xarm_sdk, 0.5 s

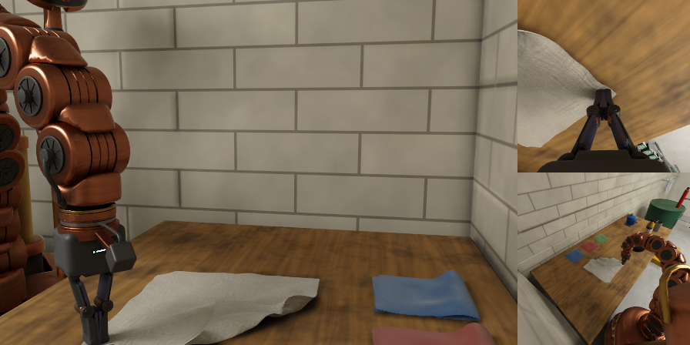R 536 105 16, 0 0 -100, 16 -99 0, 0. Camera 1121 -24 297, -84 52 -15, 53 85 0
arm.set_servo_cartesian([536.2, 105.1, 15.8, -179.7, 0.1, 9.0])
arm.set_gripper_position(0)

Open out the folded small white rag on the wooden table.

arm.set_servo_cartesian([516.9, 123.2, 54.9, -180.0, 0.4, 18.0])
arm.set_gripper_position(133)
